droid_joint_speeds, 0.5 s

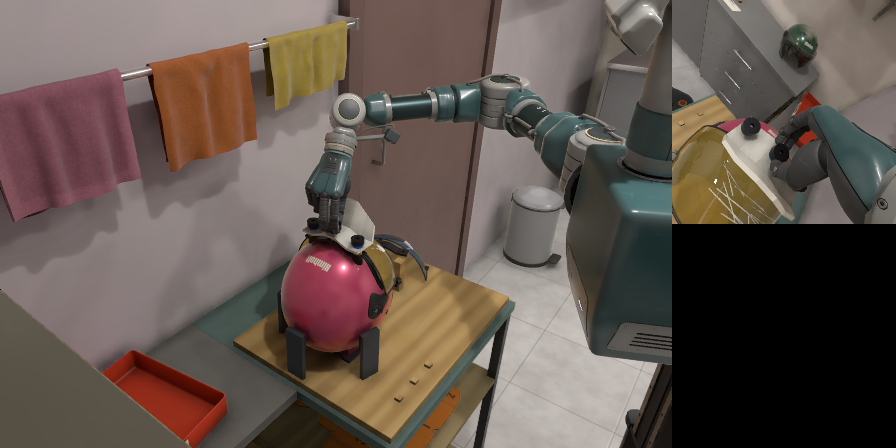R joints 90 73 -93 92 124 -70 -68, 493 -297 1094, 1 0 -100, 17 99 0, 21, tips 16 29 124, 24 65 125, 6 65 125, -10 42 56, -22 42 51. Torso joints 809. Base. Camera 308 642 1639, 17 -85 -50, -98 -19 0

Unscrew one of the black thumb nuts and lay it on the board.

[-0.06, -0.59, 0.11, -0.56, -0.17, -1.19, -1.61, 0.96, 0.002, 0.024, -0.009, 0.000, -0.015, -0.004, 0.000, -0.012, -0.004, 0.000, 0.002, -0.002, -0.002, 0.002, -0.002, 0.000, 0.000, 0.000, 0.000]
